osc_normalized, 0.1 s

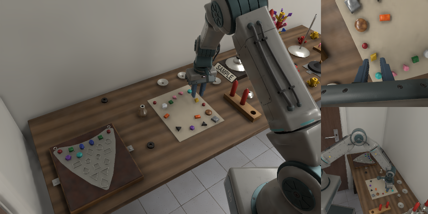R 189 -531 49, 1 0 -100, 97 25 1, 24. Base. Camera 381 229 746, -4 -70 -71, -100 3 2

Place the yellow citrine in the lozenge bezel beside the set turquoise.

[-0.004, -0.004, -0.018, 0.000, 0.000, 0.000, 0.56, 0.000, 0.000, 0.000]
